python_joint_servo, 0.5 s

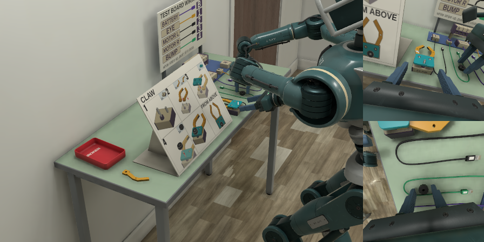R joints 91 25 -108 66 -82 74 -69, 575 -173 26, 0 1 -100, 95 32 0, 38. L joints 89 -11 -124 98 32 -102 -46, 467 -42 47, 89 20 -40, 22 -98 -1, 76. Torso joints 300. Base. Camera -498 1438 999, 57 -64 -50, -76 -65 -3
right.servo_j([1.585, 0.439, -1.883, 1.152, -1.428, 1.292, -1.202])
right.gripper.move(0.038)
left.servo_j([1.545, -0.183, -2.162, 1.708, 0.557, -1.782, -0.806])
left.gripper.move(0.076)
torso.move(0.300)
base.move(0.000, 0.000, 0.000)

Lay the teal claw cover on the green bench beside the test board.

right.servo_j([1.664, 0.537, -1.871, 1.313, -1.398, 1.217, -0.908])
left.servo_j([1.695, 0.142, -2.039, 2.052, 0.698, -1.702, -0.893])
